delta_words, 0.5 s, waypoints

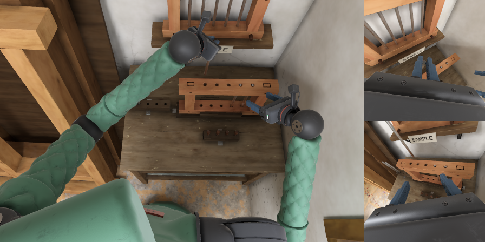R 279 850 403, -43 61 67, 89 15 43, 78. L 110 739 569, 48 65 59, 73 8 -68, 11. Base. Camera 1271, 0 94 35, 100 0 0

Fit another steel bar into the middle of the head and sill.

R right 0 L right 89 up 24 near 32 tipnear 4 cw 10 tipright 2 close 11 B500500500
